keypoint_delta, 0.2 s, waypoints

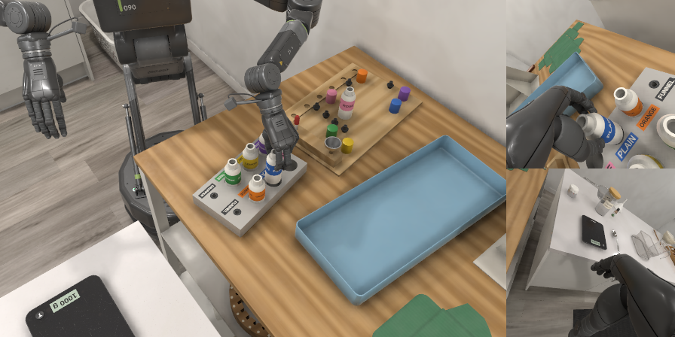R -447 765 800, 0 100 0, 22 0 -98, 96, tips 15 -12 123, 21 106 124, 4 106 125, -13 107 122, -28 104 102. L 63 948 822, 0 100 0, -47 0 88, 38, tips 16 -19 124, 24 -72 125, 7 -72 126, -10 -43 55, -22 -41 51. Base. Camera 1081, 0 77 64, 100 0 0

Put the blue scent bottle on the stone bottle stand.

R500500500500500500500500500 L497506499514501487500499513t501482496i499509498m500509497r500500500l500500500 B500500500
